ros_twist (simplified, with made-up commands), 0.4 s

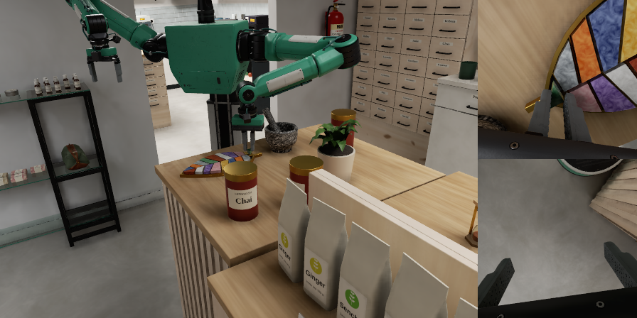R 393 -311 289, 0 0 -100, 0 100 0, 110. L 428 290 52, 0 -1 -100, 10 -100 1, 16. Base. Camera 1642 685 581, -86 -31 -41, -32 95 -5

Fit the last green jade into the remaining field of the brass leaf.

right_twist: {linear: {x: 0.000, y: 0.000, z: 0.000}, angular: {x: 0.00, y: 0.00, z: 0.00}}
right_gripper: {position: 0.110}
left_twist: {linear: {x: 0.000, y: 0.001, z: -0.013}, angular: {x: 0.00, y: 0.00, z: 0.00}}
left_gripper: {position: 0.000}
cmd_vel: {linear: {x: 0.000, y: 0.000}, angular: {z: 0.000}}
